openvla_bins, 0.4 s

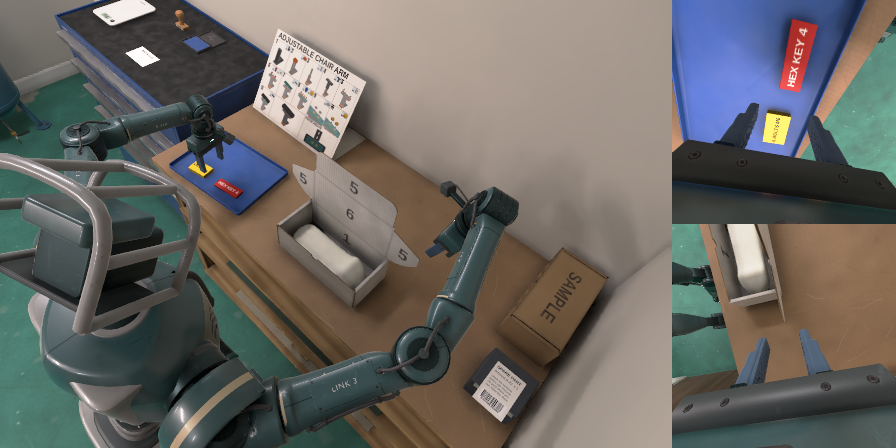R 229 48 934, -29 37 88, 68 -57 46, 40. L -393 -196 1311, -8 58 81, -58 63 -52, 64. Base. Camera 1845, 5 -59 -80

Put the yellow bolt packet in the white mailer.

128 128 128 128 128 128 92 102 117 145 125 127 122 148 128 128 128
